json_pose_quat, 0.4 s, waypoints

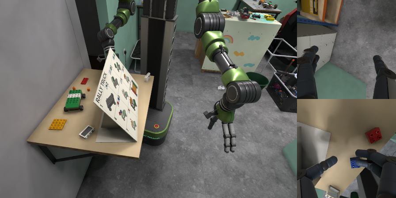R 320 -160 56, 1 0 -100, -70 -72 -1, 38, tips 0 -28 130, 12 27 131, -12 27 131. L 617 500 106, 31 16 -94, -83 -43 -34, 126, tips 0 75 145, 12 -74 147, -12 -74 147. Base. Camera 1073 328 662, -69 -22 -69, -34 94 4
{"right": {"position": [0.320, -0.160, 0.056], "rotation": [0.004, -0.927, 0.375, -0.006], "gripper": 0.038, "thumb": [0.000, -0.028, 0.130], "index": [0.012, 0.027, 0.131], "middle": [-0.012, 0.027, 0.131]}, "left": {"position": [0.617, 0.500, 0.106], "rotation": [0.149, -0.841, 0.511, -0.091], "gripper": 0.126, "thumb": [0.000, 0.075, 0.145], "index": [0.012, -0.074, 0.147], "middle": [-0.012, -0.074, 0.147]}, "base": [0.000, 0.000, 0.000]}

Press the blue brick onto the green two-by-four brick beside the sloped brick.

{"right": {"position": [0.263, -0.141, 0.045], "rotation": [0.021, -0.938, 0.346, -0.008], "middle": [-0.012, 0.027, 0.130]}}
